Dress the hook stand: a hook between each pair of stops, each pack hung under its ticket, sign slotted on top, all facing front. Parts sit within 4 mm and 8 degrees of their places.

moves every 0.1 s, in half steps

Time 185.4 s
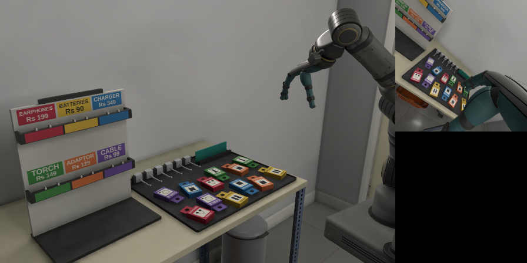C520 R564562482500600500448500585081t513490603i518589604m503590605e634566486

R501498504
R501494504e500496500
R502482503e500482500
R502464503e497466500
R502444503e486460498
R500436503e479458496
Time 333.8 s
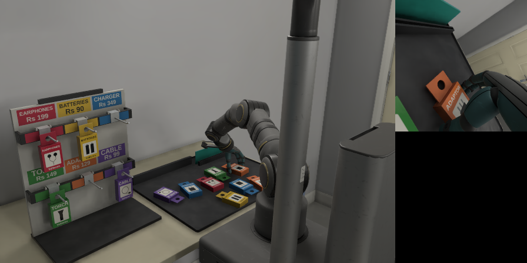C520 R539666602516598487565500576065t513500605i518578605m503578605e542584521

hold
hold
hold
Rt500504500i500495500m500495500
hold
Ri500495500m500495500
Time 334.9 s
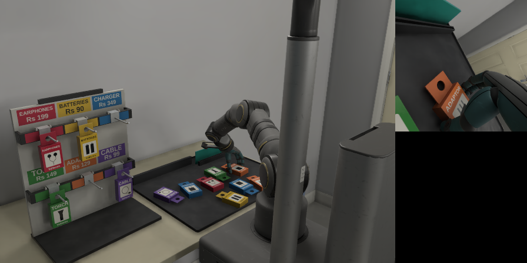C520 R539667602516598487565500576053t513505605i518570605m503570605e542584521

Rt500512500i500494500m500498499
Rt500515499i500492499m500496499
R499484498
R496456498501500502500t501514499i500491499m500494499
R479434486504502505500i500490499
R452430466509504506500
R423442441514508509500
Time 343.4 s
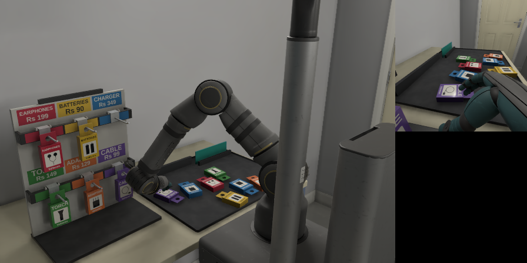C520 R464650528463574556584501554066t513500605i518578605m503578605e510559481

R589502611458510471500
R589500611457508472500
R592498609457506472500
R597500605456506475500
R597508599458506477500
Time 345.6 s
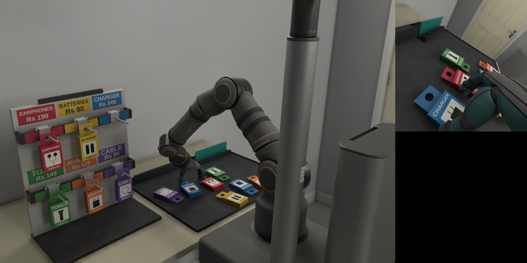C520 R493659558490598518588500547066t513500605i518578605m503578605e524561501

R497526500499498498500
R497540500
R498544501
R500532500
R500518500
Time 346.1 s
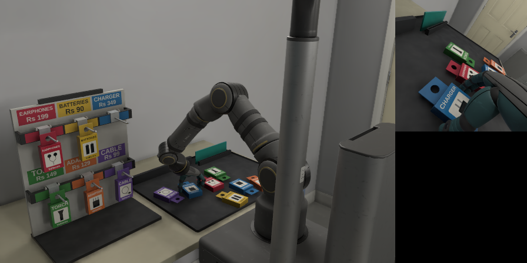C520 R492666557490598518588500548066t513500605i518578605m503578605e522565503

hold
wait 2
Rt499502500i500497500m500497500
Rt499505500i500494500m500495500
hold
Rt500504500i500494500m500495500
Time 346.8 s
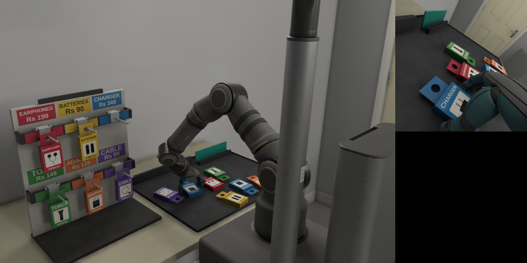C520 R492666557490598518588500548058t512503605i518573605m503574605e521566503

Rt500504500i500494500m500495500
Rt500504500i500494500m500495500
Rt500499500i500501500m500495500
Rt500504500i500498500m500499500
Rt501510500i500495500m500499500
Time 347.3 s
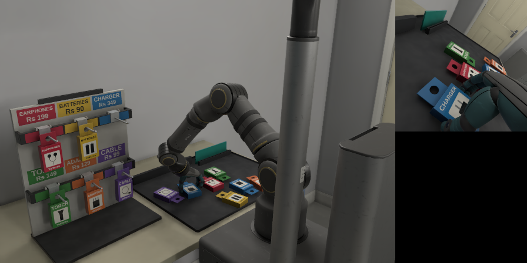C520 R492666557490598518588500548054t512504605i518570605m503570606e521566503

Rt501516499i499491499m500497499
R501496502
R500472500t501515499i499490499m500494499
R496444498504502502500
R476426485515502504500t500514499
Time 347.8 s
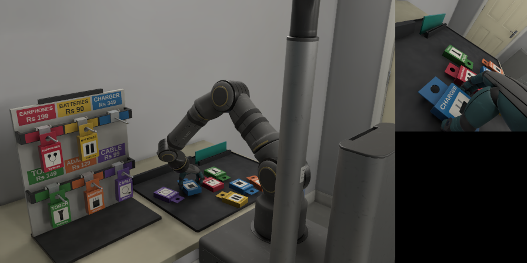C520 R492661557490598519588500548051t513506605i517569605m503570605e522564502

R456424471528504507500i500490499
R435434457540504510500
R429444449545504513500
R429448443548502514500
R434450439548500517500
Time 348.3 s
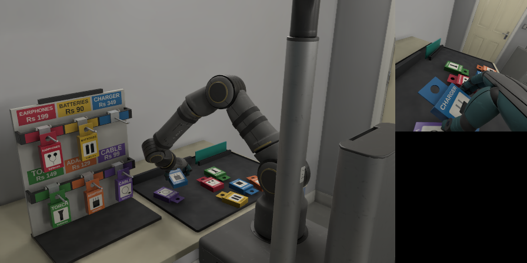C520 R479648549483587546589494545051t512506604i518569605m503570605e519558492

R442448436548498517500
R451446435547498519500
R459442436546496521500
R466442435547494522500
R473440435545492523500
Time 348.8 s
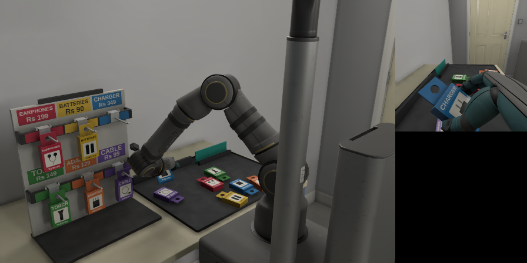C520 R469636536471564571589491545051t512506604i518569605m503570605e515555481

R478438434544492525500
R483436435542490526500
R486436435540488527500
R488436434540486527500
R486436435540484530500
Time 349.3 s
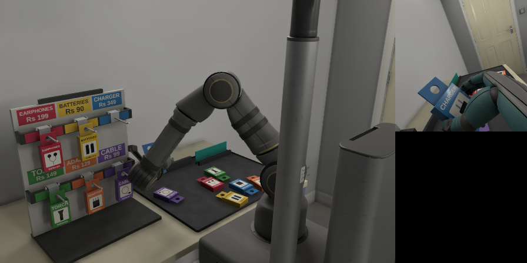C520 R464622522455534583586494550051t512506604i518569605m503570605e515552472

R485434436538482531500
R483434438537482532500
R483434440536480531500
R482436446534480532500
R479434453533478530500
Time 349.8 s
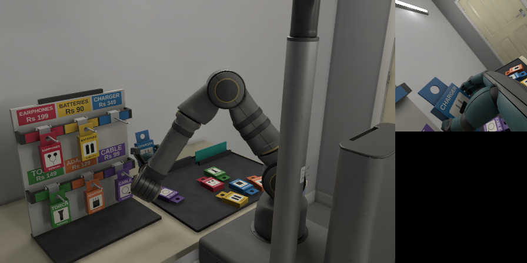C520 R460607509440500580580498560051t512506604i518569605m503570605e516550466

R475438464531478532500
R464450492525482524500
R453468521518486517500
R460484527509492508500
R477494520504496505500
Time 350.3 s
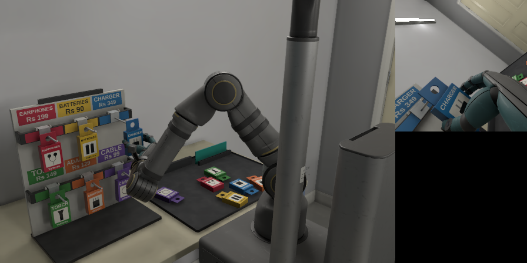C520 R452598509433480571573500569051t512506604i518569605m503570605e515551465

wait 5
R502500503
hold
hold
R494498512
R488500521498502501500
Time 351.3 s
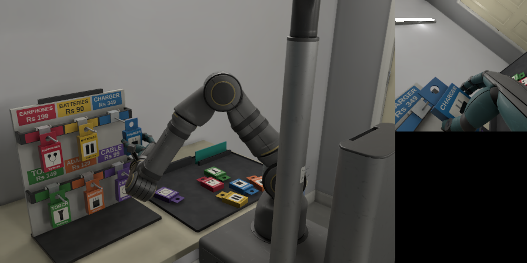C520 R452598509433480571572500569051t512506604i518569605m503570605e514551465

R478502531
R470506537
R464506545
R457506550
R456504551
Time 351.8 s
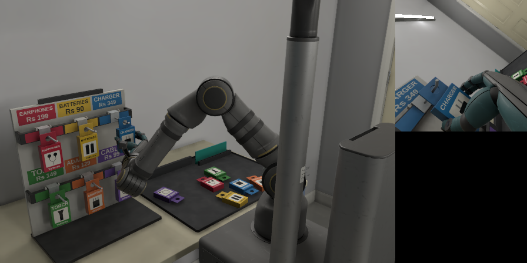C520 R444599518433480572573501568051t512506604i518569605m503570605e510555468

R461502544
R474504532
R488506517
hold
hold
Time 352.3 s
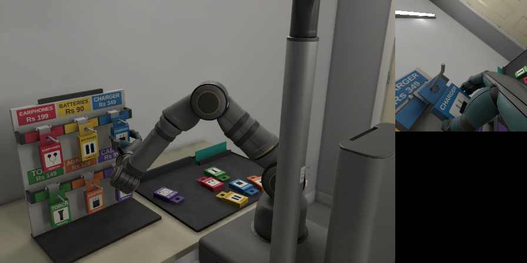C520 R440600522433480572573501568051t512506604i518569605m503570605e507558470

hold
Rt500511500i500493500m500496500
Rt500504500i500497500m500499500
Rt500499500i500501500m500501500
Rt500499500i500501500m500501500
Rt500498500i500502500m500502500
Rt500498500i500502500m500503500
Rt500495500i500507500m500507500
hold
Rt500498500
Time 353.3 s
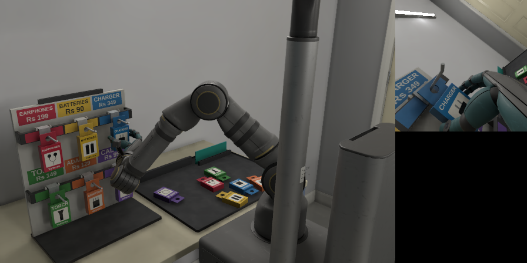C520 R440601522433480572573501568064t513500605i518576605m503577606e507558470

hold
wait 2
R521500482
R540500460
R557498442
R564498442497502500500
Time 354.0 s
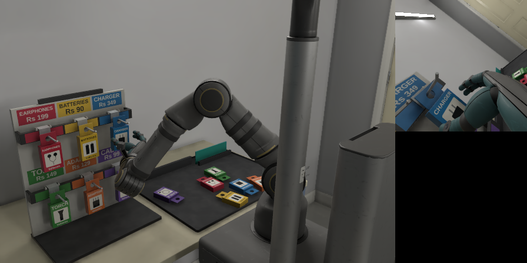C520 R445601517433480572573501568066t513500605i518578605m503578606e510555468

R566506465490504493500
R568516491479508486500
R567528522470512477500
R562534546465514474500
R560540560463514470500
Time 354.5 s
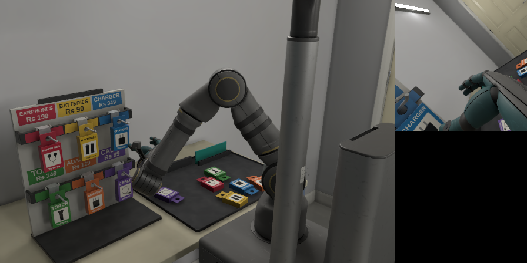C520 R458605515436497577576502564066t513500605i518578605m503578606e518549467

R561540567461514472500
R563542570460514470500
R564542572458514471500
R570544573458512471500
R574544575458512471500
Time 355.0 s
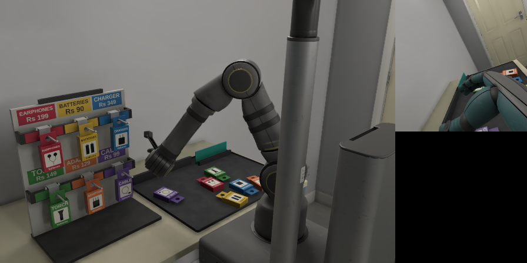C520 R471615530446532578583502556066t513500605i518578605m503578606e527544470

R579544575458510471500
R584544575458510471500
R588544574458510471500
R595546573458508471500
R602546576457508472500
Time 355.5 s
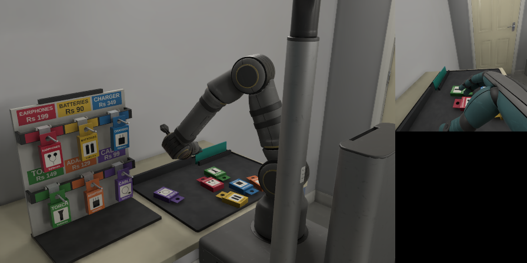C520 R489625545462563567587500549066t513500605i518578605m503578606e534542473

R608546574458506474500
R614546572458506474500
R617546569458504474500
R622546566459504476500
R624544562460502477500
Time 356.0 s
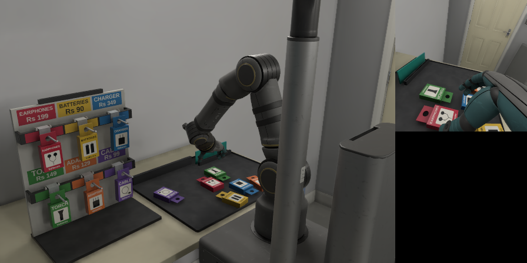C520 R513636559478586546589498546066t513500605i518578605m503578606e537543480

R628544557462500479500
R628542554462500479500
R632542548460500480500
R632542546460498480500
R632544543461498482500
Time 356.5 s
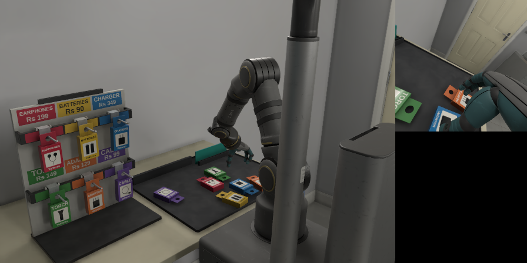C520 R540645569491598519589499546066t513500605i518578605m503578606e540547491

R627548539462496483500
R599560528472496489500
R566568518481498492500
R532554509
R512530503
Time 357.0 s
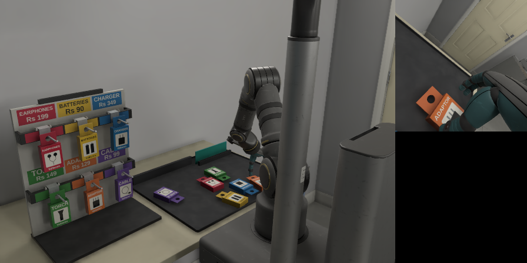C520 R559657574500600500588500548066t513500605i518578605m503578606e544555503

R503510500
hold
hold
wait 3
R497498500
hold
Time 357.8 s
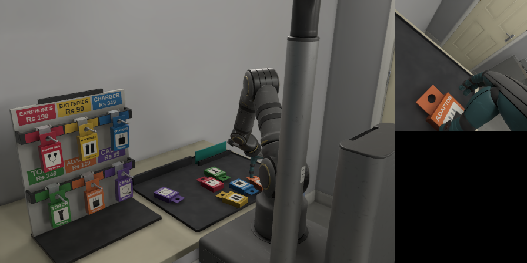C520 R560659574500600500588500548066t513500605i518578605m503578606e544556504

hold
R500500500
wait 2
R496514501499498498500
R493530500
R491544502
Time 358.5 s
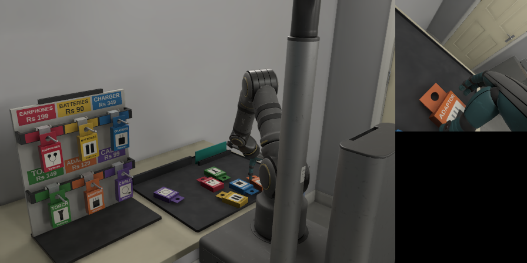C520 R559661574501600500587500548066t513500605i518578605m503578606e543557505

R496548501
R497534500
R500518500
hold
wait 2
Rt500505500i500495500m500495500
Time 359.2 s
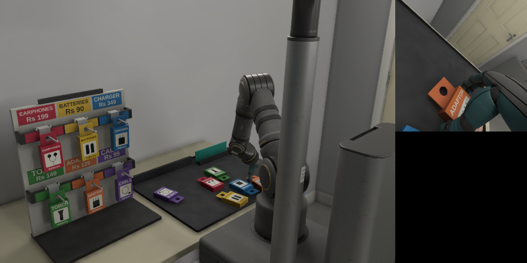C520 R559667574501600500587499549066t513500605i518578605m503578606e542560508

hold
Rt500505500i500495500
Rt500505500i500495500m500495500
Rt500505500i500495500m500495500
Rt500499500i500499500m500495500
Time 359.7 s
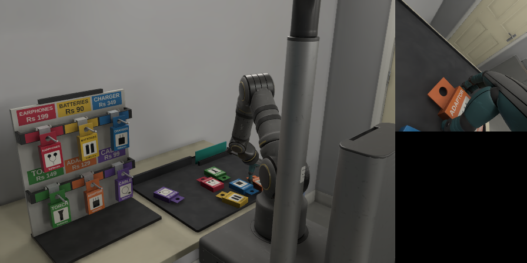C520 R559667574501600500587500549054t513506605i518571605m503572606e542560508

Rt500503500i500498500m500500499
Rt500509500i500495500m500499499
Rt501515499i500492499m500498499
Rt501515499i499491500m500496500
R497484500t501515499i499490500m500494500
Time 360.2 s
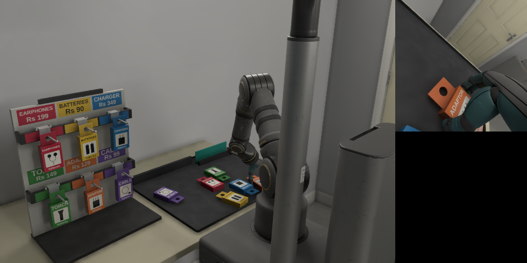C520 R558667574501600500587500549051t513507604i518571605m503572605e542560508

R497458500
R477436492504500502500i500489499
R446432481508500504500
R410442467515500506500
R385458457519502508500
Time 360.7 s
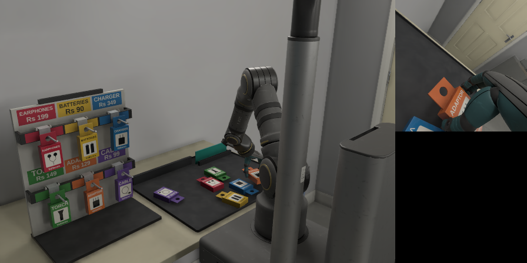C520 R551656571499600504587499548051t513507605i518570605m503571606e541554501

R371472449523502510500
R367482443523502510500
R366488438524500512500
R369488436524500512500
R371490432524498512500
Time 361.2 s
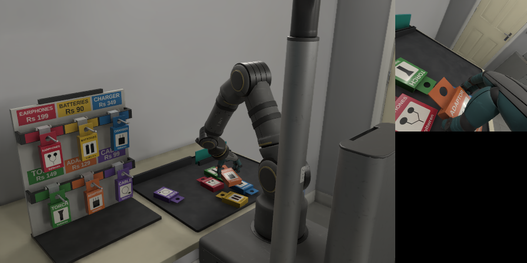C520 R524652560491597521588498547051t513507605i518570605m503571606e534549491

R373490428525498514500
R377490423525498514500
R379490419526498515500
R382490413528496517500e456504458
R385490411530496517500
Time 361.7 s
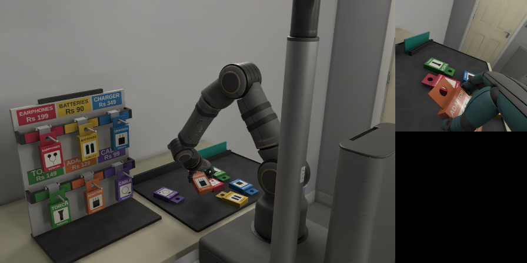C520 R498650544482590538587497548051t513507605i518570605m503570606e526549483

R389490406532494519500
R393492401533494520500
R397494397536492521500
R401500395537492522500
R404504392538490524500
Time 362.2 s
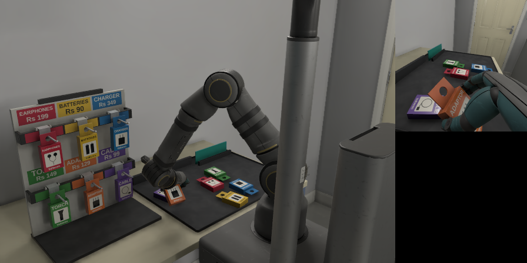C520 R475648524468575558586497552051t513507605i518570605m503570606e515552474

R408508391538488527500
R413506395537488530500
R418500404538486531500
R423492415538486531500
R428486421538486531500
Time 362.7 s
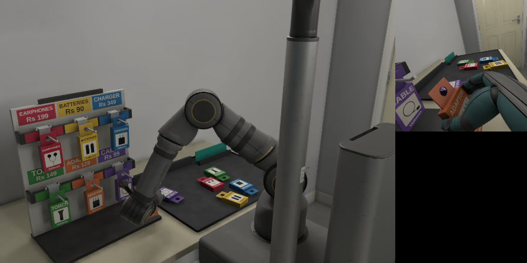C520 R457648503450549571581499558051t513507605i518570605m503570606e502563463

R430480427537486532500
R434478432537486532500
R437476440537486532500
R439476446537486532500
R438478467532488529500
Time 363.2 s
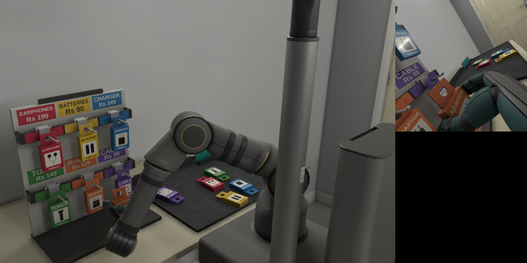C520 R442642490435516575576500565051t513507605i518570605m503570606e495574452

R433486498524490522500
R443492521515494514500
R464498522
hold
hold
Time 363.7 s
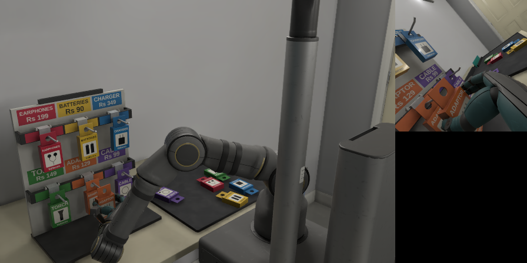C520 R432640490431500573573500569051t513507605i518570605m503570606e492582450

Rt500515499i500491499
hold
hold
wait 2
R502500503
hold
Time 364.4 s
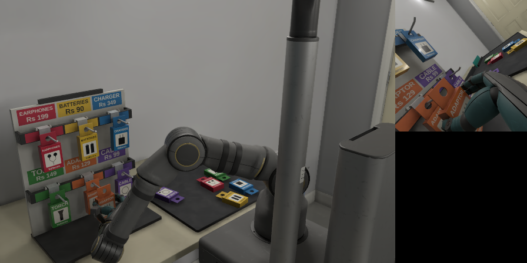C520 R432640490431500573573500569051t512507605i518570605m503571606e492582450

hold
hold
R493496510498500501500
R484496519
R476498531
R469504536498500501500
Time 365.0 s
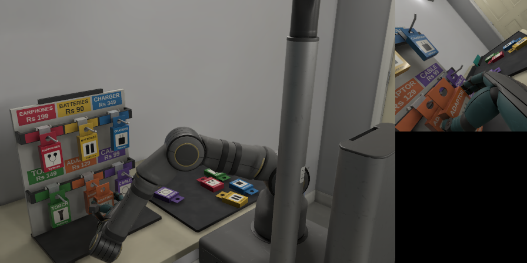C520 R430640492431500573573500569051t512507605i518570605m503571606e492582451

R468508537
R469508536
R479508526
R490508513
hold
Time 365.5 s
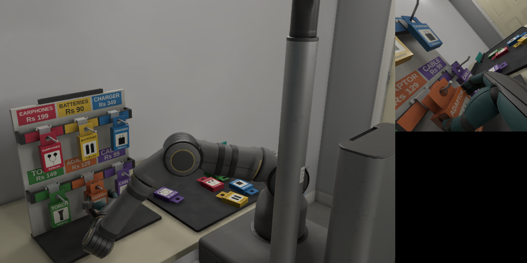C520 R424642498431501573573501569051t512507605i518570605m503571606e490587454

hold
hold
Rt501511499i499493499m500496499
Rt500504500i500498500m500499500
Rt500499500i500501500m500501500
Rt500499500i500501500
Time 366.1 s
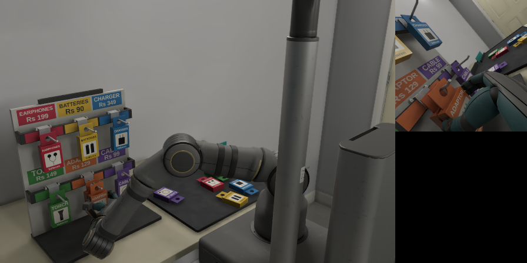C520 R424642498431501573573501569053t512506604i518571605m503571606e490587454

Rt500498500i500502500m500502500
Rt500498500i500502500m500503500
Rt500495500i500506500m500506500
Ri500506500
Rt501497500
hold
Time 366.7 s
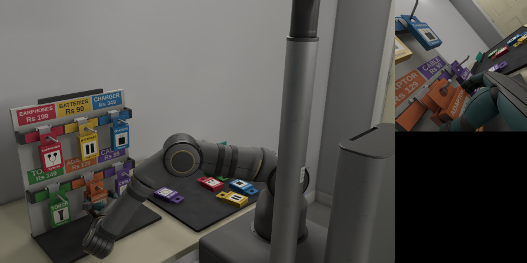C520 R424642498431501573573501569065t513500605i518578605m503578606e490587454

hold
hold
R515498486
R531498472
R543496458
R545496456
